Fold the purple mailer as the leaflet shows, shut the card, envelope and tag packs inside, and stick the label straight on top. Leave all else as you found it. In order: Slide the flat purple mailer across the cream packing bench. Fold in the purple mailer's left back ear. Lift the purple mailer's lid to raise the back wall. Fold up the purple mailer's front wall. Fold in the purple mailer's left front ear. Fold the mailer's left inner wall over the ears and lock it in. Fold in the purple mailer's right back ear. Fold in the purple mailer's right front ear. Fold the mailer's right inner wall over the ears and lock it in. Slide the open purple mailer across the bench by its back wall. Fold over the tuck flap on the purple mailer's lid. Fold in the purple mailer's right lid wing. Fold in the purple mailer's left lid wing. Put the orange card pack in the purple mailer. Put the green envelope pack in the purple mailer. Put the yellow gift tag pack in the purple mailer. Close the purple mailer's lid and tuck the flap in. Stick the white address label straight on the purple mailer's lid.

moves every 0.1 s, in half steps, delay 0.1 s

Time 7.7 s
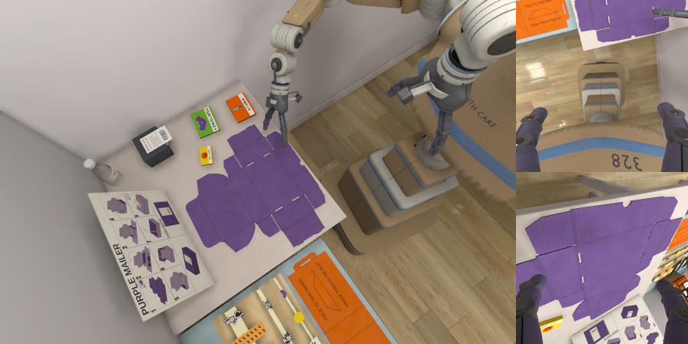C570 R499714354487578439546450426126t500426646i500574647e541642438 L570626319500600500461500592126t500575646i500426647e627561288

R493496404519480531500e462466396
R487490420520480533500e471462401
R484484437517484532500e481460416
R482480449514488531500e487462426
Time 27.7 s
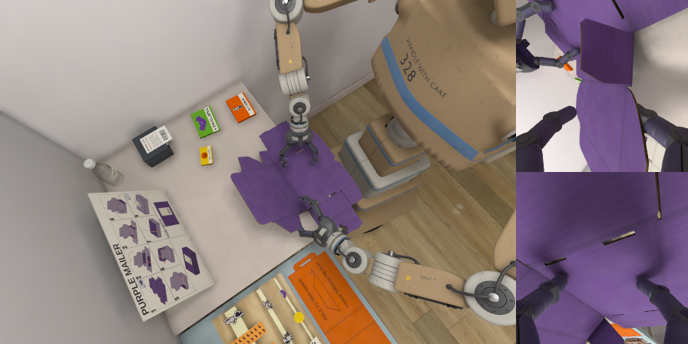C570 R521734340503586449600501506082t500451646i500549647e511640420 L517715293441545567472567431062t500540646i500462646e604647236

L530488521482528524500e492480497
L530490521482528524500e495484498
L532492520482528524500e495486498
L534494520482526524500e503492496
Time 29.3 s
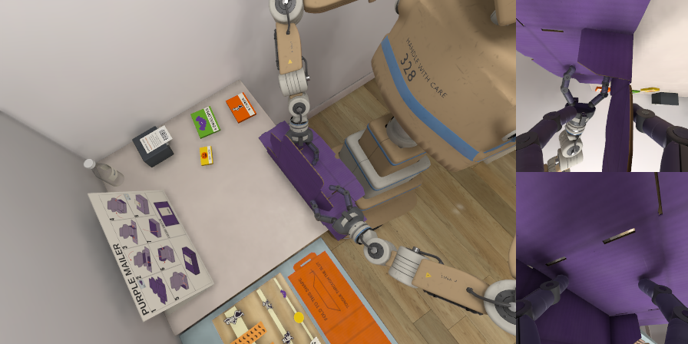C570 R521734339504586449600500508083t500452646i500551646e511641420 L536713302451544575420510441059t500537646i500462646e609642232

Rt500509500i500484500 L488516437494500496500
L497514437489502494500t500499500e505492496
Rt500505500i500491500 L507504450485502492500t500500499e507480492
R504508503t500499500i500500501 L514490469480502490500t500503500i500497500e506466490
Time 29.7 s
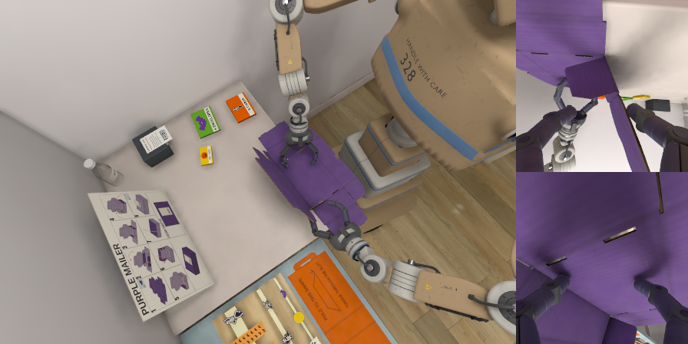C570 R521734339504586449600500508076t500454646i500546646e511641420 L535716290453550573419509442059t500537646i500462646e610641231

R504498505t500495500i500505501 L520464504477502489500t500504500e504448489
R505488506501500502500t500495500i500506501 L524444537476502487500t500505500i500496500e505446491
R515476513497496508500t500495500i500507500 L524440560473502484500e483446501
R525470519492492515500t500498500 L519452568468504484500t500503500i500497500e458444515
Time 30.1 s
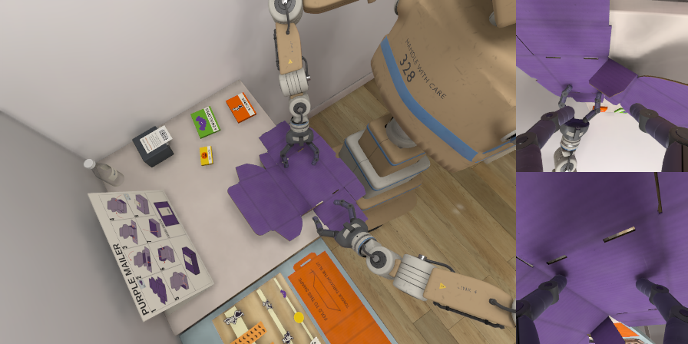C570 R522733340504586449600501508084t500449646i500550647e511640420 L539709291458564564420507441067t500542646i500459646e612632229

R539476530485488520500i500501500 L509472571467506482500
R550482536481484526500 L499486573467504482500t500502500i500497500
R555488538481482529500 L495498573467504482500
R555488538479482530500e525560581 L494502571467504482500t500503500i500497500
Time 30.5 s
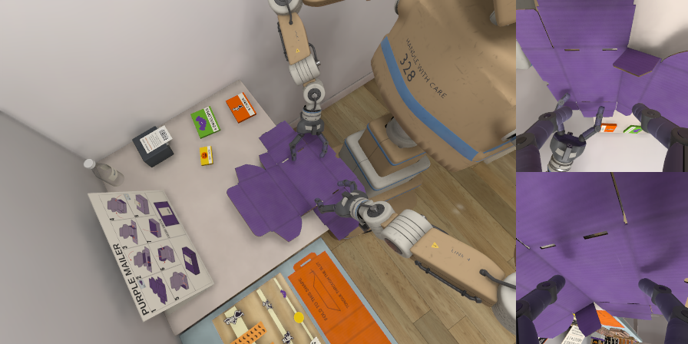C570 R530729345496580440597518517087t500448646i500552647e511640428 L540705305469582548419503442072t500544646i500456646e599622235

R556488540479482530500e538572590 L494514562471504485500t500502500
R556490540479482530500e549576590 L493532552477502489500t500502500i500498500
R552494535479482530500e557574579 L490562531483502492500
R545504530481484529500e563570568 L490584511491502495500t500502500i500498500
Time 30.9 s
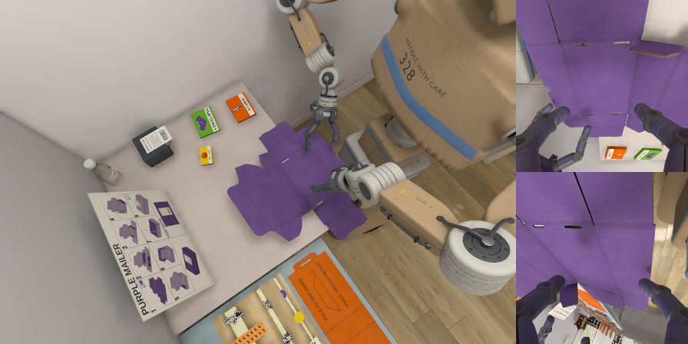C570 R541726353489569429588540525087t500448646i500552647e517653445 L539711317479592532417501444077t500547646i500454646e580617252

R528520518481486526500 L490588502495500498500
R514536507484488523500 L493586499
R497538495489490519500 L495570498497500499500
R487530486493494512500 L497550499
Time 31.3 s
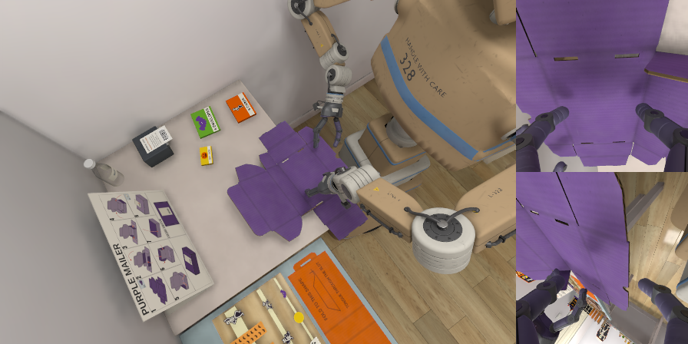C570 R546731356485559420577558528087t500448646i500552647e528665455 L536729318481594528417500444079t500548646i500453646e574629260

R475518479 L502532499
R471508476498498501500 L504518498
R479502483
R492498493500500500500
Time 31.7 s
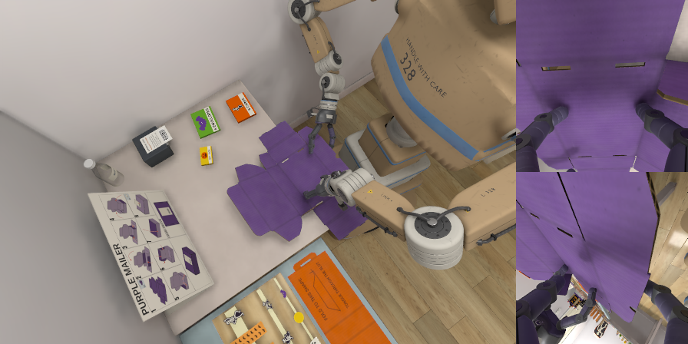C570 R540735352485556418574561528087t500448646i500552647e528667451 L536734318481594529417500444080t500548646i500452646e573634262

L504510498i500500502
Lt500501501
Li500500502
hold
R502498499
Lt500502500
hold
R502498499
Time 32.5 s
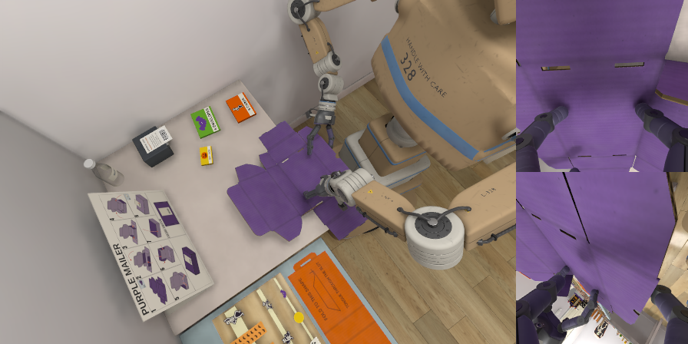C570 R540735352485556418574561528087t500448646i500552647e528667451 L536734318482594529417501444080t500548646i500452646e574634262

hold
Lt500503500
R502490495505498496500
R502476490513496485500
R499468485519494480500
R496468482522492476500
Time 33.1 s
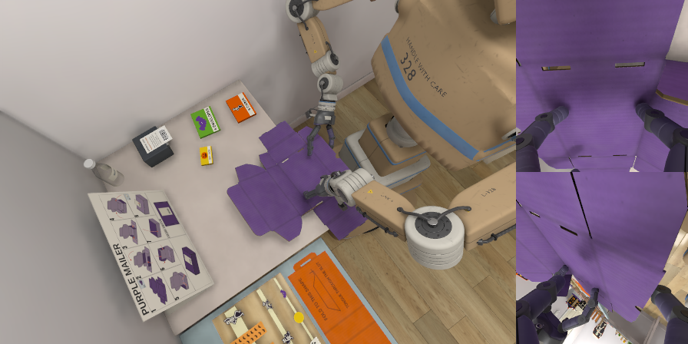C570 R540733351488559420576557531087t500448646i500552647e525664450 L536734318482594529417501444080t500548646i500452646e573634262

R492470479524492476500 Li500499502
R491474476524494476500i500497500 Lt500503501
R490478474524496476500i500495500
R489480472524496476500e469442430
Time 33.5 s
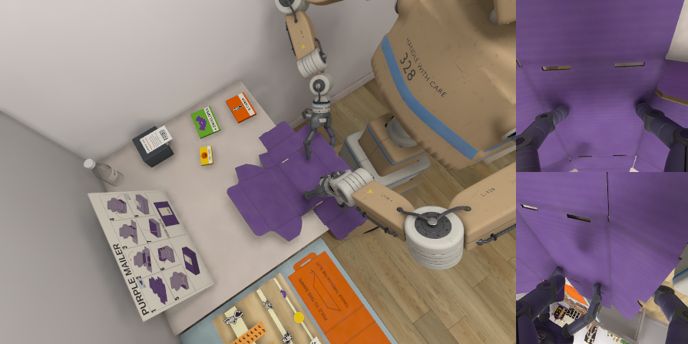C570 R539729347503572431582538543091t500448646i500556646e516651441 L536734318482594529417501444080t500548646i500452647e574634262

R485484467525494473500i500492500
R485490467525494473500i500491501
R485494467524496476500i500490501 Lt500503500i500498501
R487500467524496476500i500490501
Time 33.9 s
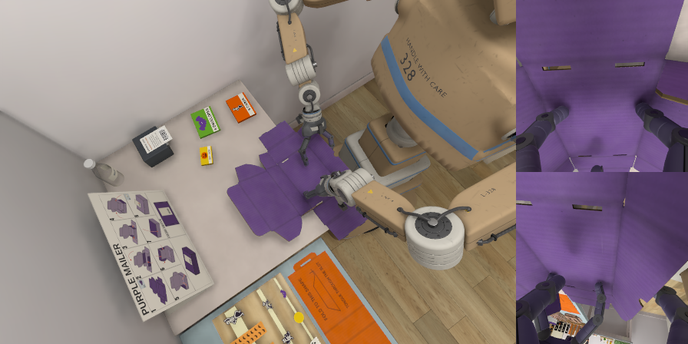C570 R537727343520581444584515552091t500448646i500556646e511642428 L536734318482594529417501444080t500548647i500452647e574634261

R488506470524496476500i500489501
R490512474524496476500i500488501 Lt500504499i500498500
R492516477521496479500
R493516481517498483500i500488502 Li500497500
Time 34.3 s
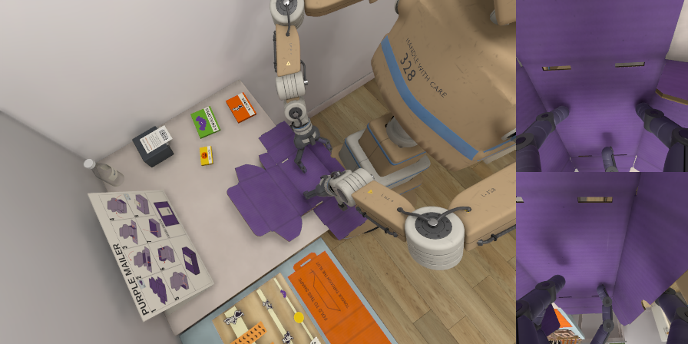C570 R535729338536584460583491555090t500448646i500555645e512640414 L536734318482594529417501444080t500550646i500453647e573634261

R496516486511500490500i500487502
R498518492506500495500 Lt500501500i500496501
R500514496i500487502
R504514498
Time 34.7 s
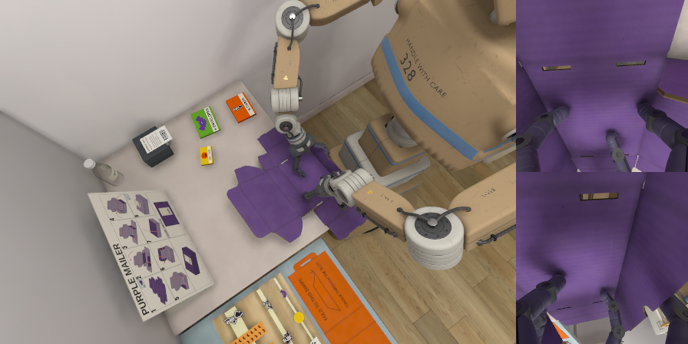C570 R534732336544584468580479555086t500449646i500552646e514641405 L536734318482594529417501444081t500550646i500453646e573634262

R504514500 Lt500500501
Rt500497501i500492501 Li500495502
Ri500493501
Rt500496501i500494501 L505506497t500502500i500492501
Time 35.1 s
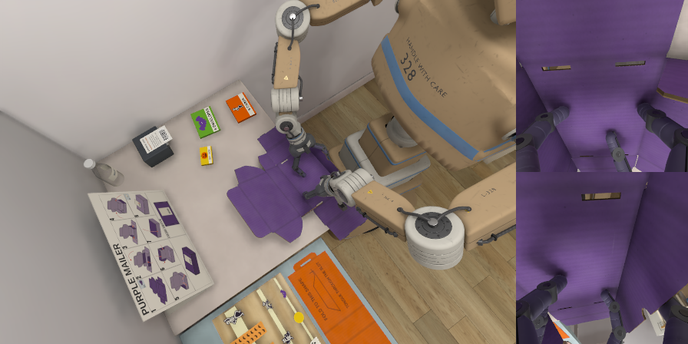C570 R534732336543584467581480555081t500450646i500548647e514641405 L536734318481594529417501444081t500550646i500453646e573634262

Ri500495501 L505496497t500503500i500491501e497492504
Rt500495501i500495501 L508478494499498503500i500490500
Rt500494500i500496500 L507454492500494504500t500501500i500492500
L514434487501484506500t500501500i500499499
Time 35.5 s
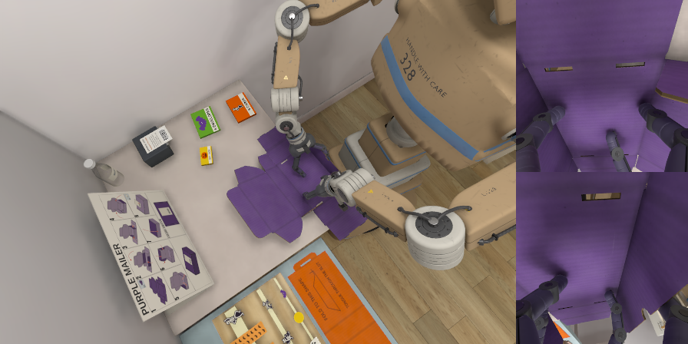C570 R534732336543584466581481555081t500451646i500548647e514641405 L536733317481594528418501443090t500552646i500446648e574632261

Rt500493500i500497500 L524424484503476507500t500501500i500502499
L538430482504470509500t500503500i500501499
Rt500493500i500498500 L552446480503466512500e528468460
L565470478503466512500t500504500i500497500
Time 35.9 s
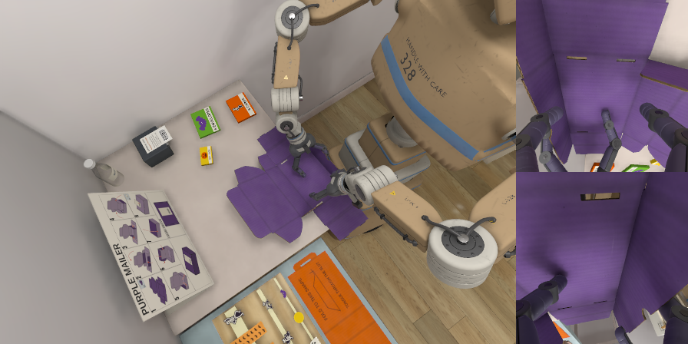C570 R534732336543584466581481555082t500450646i500549647e514641405 L540719314472592526428498431092t500554646i500446647e579624253

Rt500493500i500499500 L572490475502466510500i500498500
Ri500499501 L572508470502466510500t500504500i500497500
Ri500499501 L569524468501464513500
Ri500499501 L560538463501466511500t500503500i500496500
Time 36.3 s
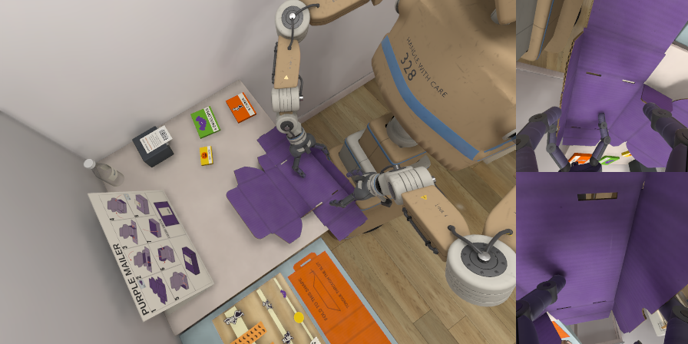C570 R534732336543584466581481556085t500448646i500550647e514641405 L554716308459589519447494415098t500558646i500443647e584624247

L544544462501470511500t500502500
L521538459499476507500e572580455
L497524457498484505500e573550457
L474510464
